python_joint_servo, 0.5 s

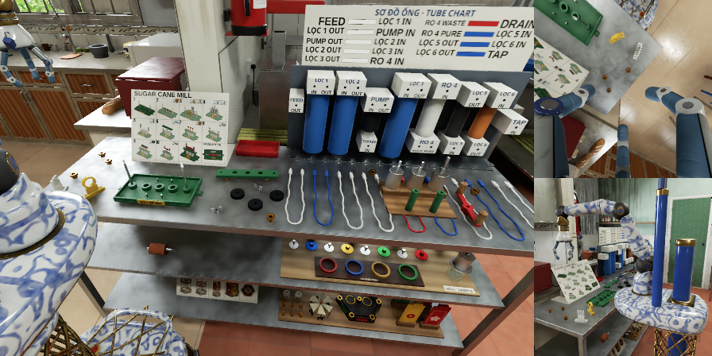R joints -38 20 -14 78 5 83 -73, 476 218 391, 0 0 -100, -13 99 0, 78, tips 0 -52 147, 38 22 147, -38 22 147. Torso joints 582. Base. Camera -310 -605 649, 80 9 -59, 11 -99 0
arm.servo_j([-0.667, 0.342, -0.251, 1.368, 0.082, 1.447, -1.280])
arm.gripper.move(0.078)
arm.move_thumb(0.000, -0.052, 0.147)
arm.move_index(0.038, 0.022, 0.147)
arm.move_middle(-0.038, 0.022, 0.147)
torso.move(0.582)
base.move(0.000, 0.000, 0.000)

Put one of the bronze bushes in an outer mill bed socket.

arm.servo_j([-0.704, 0.485, -0.224, 1.614, 0.114, 1.052, -1.373])
arm.gripper.move(0.047)
arm.move_thumb(0.000, -0.033, 0.146)
arm.move_index(0.027, 0.016, 0.146)
arm.move_middle(-0.027, 0.016, 0.146)
